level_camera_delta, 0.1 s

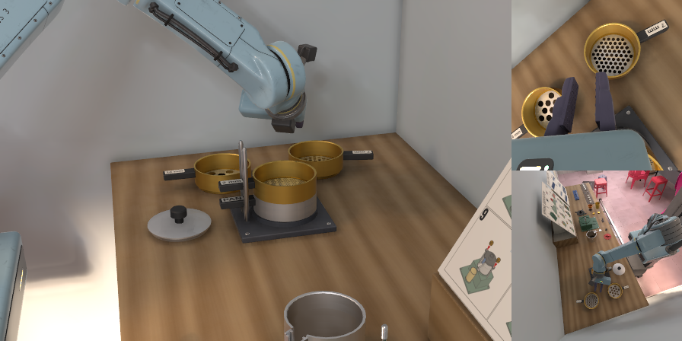R 54 436 1180, 21 65 73, 96 2 -29, 23. Camera 552, -1 41 91, 100 3 0

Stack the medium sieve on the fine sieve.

R502505510501481500500
